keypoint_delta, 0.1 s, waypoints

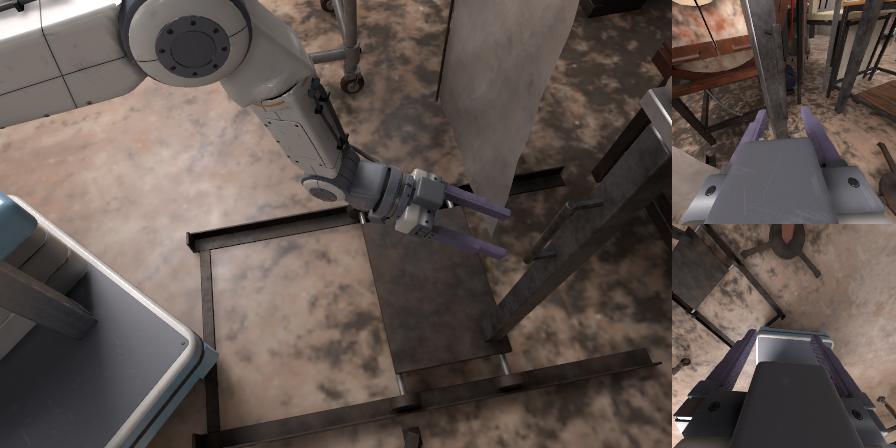R -224 422 -49, 0 100 0, -57 0 -82, 80. L 192 577 284, 93 29 -25, -26 0 -97, 50. Camera 1186, -5 88 46, 100 5 0

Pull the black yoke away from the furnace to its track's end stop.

R500500500 L546512487500502501499502502
